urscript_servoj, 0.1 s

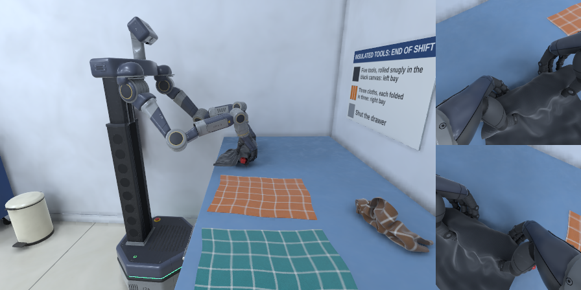R joints 15 47 -39 65 38 -83 28, 574 -80 867, -38 30 -87, 92 5 -38, 46, tips 14 14 124, 21 74 126, 4 76 125, -12 81 122, -27 72 109. L joints 10 48 -39 63 36 -82 33, 575 42 868, -38 -31 -87, -92 4 39, 42, tips 17 -17 124, 20 -77 126, 4 -72 125, -12 -67 121, -27 -69 109. Torso joints 602. Base. Camera 587 -1226 1282, -12 95 -30, 99 12 -4
servoj([0.2618, 0.8157, -0.6881, 1.1371, 0.6597, -1.4472, 0.4873]) # right
rq_move(133) # right
set_thumb([0.014, 0.014, 0.124]) # right
set_index([0.021, 0.074, 0.126]) # right
set_middle([0.004, 0.076, 0.125]) # right
set_ring([-0.012, 0.081, 0.122]) # right
set_little([-0.027, 0.072, 0.109]) # right
servoj([0.1704, 0.8334, -0.6833, 1.1077, 0.6344, -1.4294, 0.5689]) # left
rq_move(143) # left
set_thumb([0.017, -0.017, 0.124]) # left
set_index([0.020, -0.077, 0.126]) # left
set_middle([0.004, -0.072, 0.125]) # left
set_ring([-0.012, -0.067, 0.121]) # left
set_little([-0.027, -0.069, 0.109]) # left
set_torso([0.602])
set_base([0.000, 0.000, 0.0000])

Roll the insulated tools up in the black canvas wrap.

servoj([0.2262, 0.8792, -0.6675, 1.0330, 0.7014, -1.4691, 0.4719]) # right
rq_move(176) # right
set_thumb([0.016, 0.033, 0.121]) # right
set_index([0.020, 0.063, 0.124]) # right
set_middle([0.004, 0.070, 0.124]) # right
set_ring([-0.012, 0.080, 0.121]) # right
set_little([-0.027, 0.071, 0.109]) # right
servoj([0.1368, 0.8954, -0.6604, 1.0032, 0.6790, -1.4483, 0.5485]) # left
rq_move(182) # left
set_thumb([0.016, -0.034, 0.122]) # left
set_index([0.021, -0.064, 0.124]) # left
set_middle([0.004, -0.067, 0.124]) # left
set_ring([-0.012, -0.066, 0.121]) # left
set_base([0.000, 0.000, -0.0001])
